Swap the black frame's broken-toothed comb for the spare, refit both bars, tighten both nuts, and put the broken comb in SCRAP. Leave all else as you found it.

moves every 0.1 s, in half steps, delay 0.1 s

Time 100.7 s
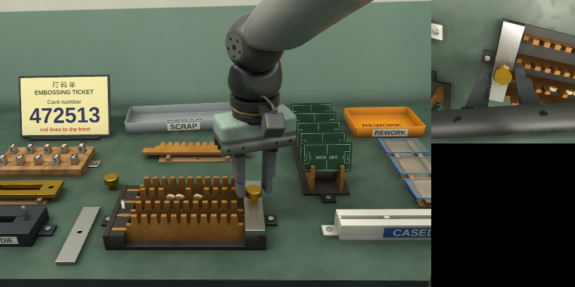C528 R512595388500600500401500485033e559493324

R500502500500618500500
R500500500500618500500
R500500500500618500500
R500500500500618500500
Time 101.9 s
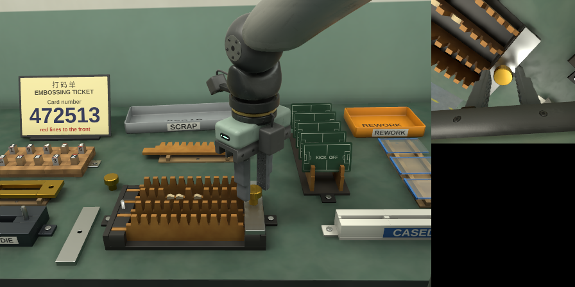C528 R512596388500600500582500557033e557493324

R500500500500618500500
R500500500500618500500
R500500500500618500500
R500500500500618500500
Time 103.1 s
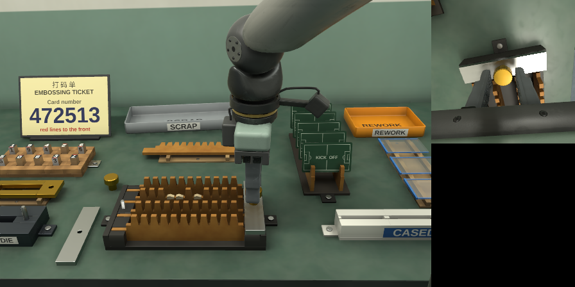C528 R512596388500600500484500401033e556493323

R500500500500500500467
hold
hold
hold
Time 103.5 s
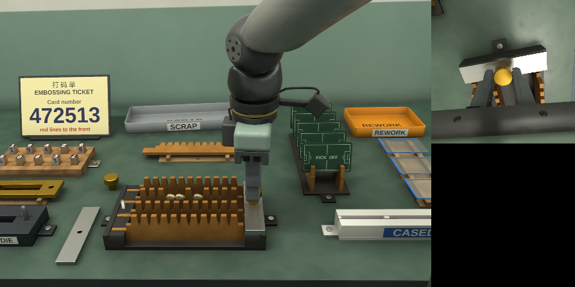C528 R512596388500600500484500401025e556493323

R500500500500472500500
R500500500500424500500
R500500500500394500500
R500500500500384500500
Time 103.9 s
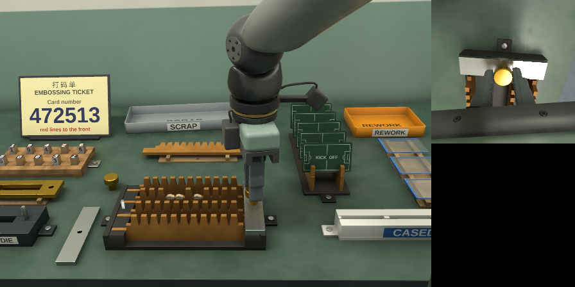C528 R512596388500600500522500402025e557493323

R500500500500382500500
R500498500500382500500
R500498500500382500500
R500498500500382500500
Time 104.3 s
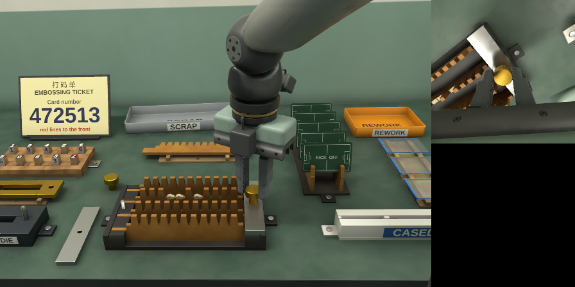C528 R512596388500600500589500455025e557493323

R500498500500380500500
R500498500500382500500
R500498500500382500500
R500498500500382500500
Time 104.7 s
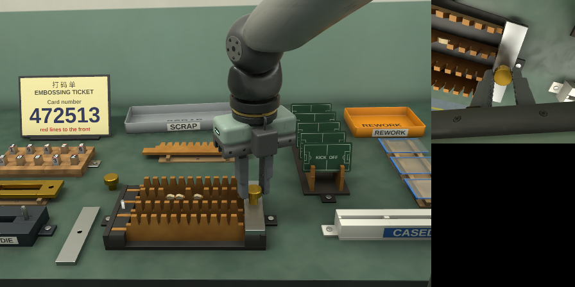C528 R512596388500600500591500542025e557493324

R500498500500382500500
R500498500500382500500
R500496500500382500500
R500496500500382500500
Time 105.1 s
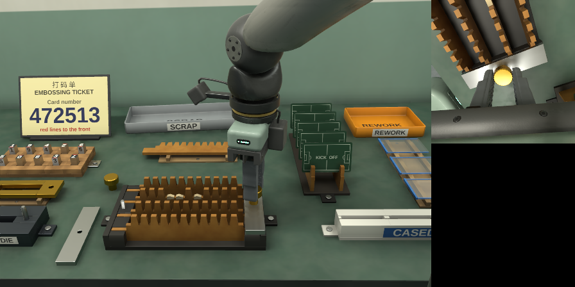C528 R512596388500600500524500597025e558493324

R500496500500382500500
R500496500500380500500
R500496500500380500500
R500496500500382500500
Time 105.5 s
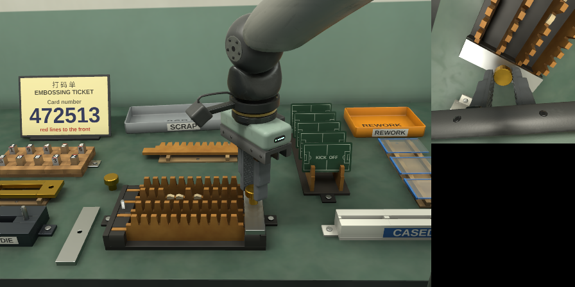C528 R512596388500600500438500579025e558493324

R500496500500382500500
R500496500500382500500
R500496500500382500500
R500496500500382500500
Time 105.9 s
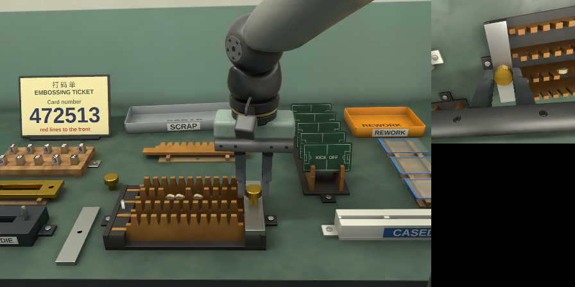C528 R512596388500600500400500501025e559493325

R500496500500408500500
R500496500500456500500
hold
hold
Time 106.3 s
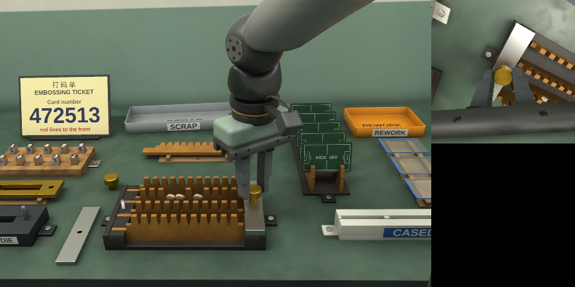C528 R512596388500600500413500451025e559493325

R500496500500500500510
R500496500500500500508
R500498498500508500500
R500500500500550500500
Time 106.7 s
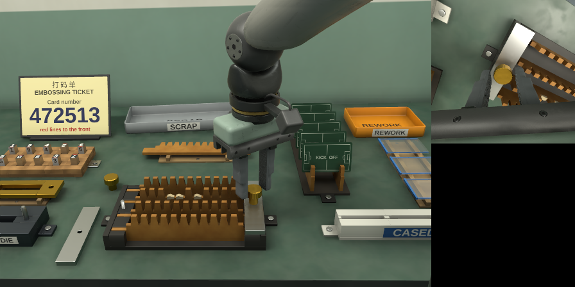C528 R512595388500600500413500451033e559493325

R500500500500594500500
R500502500500614500500
R502502500500618500500
R500500500500618500500
